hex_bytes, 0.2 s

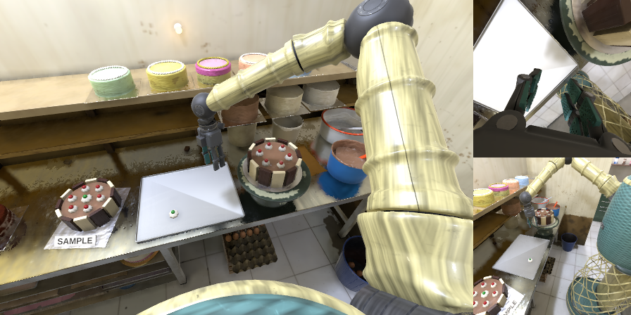R -88 574 586, 8 99 -14, 65 -16 -74, 49. Base. Camera 1641, 0 69 73, 100 0 0

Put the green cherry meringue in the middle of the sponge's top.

62373390D8228168348EA800800800
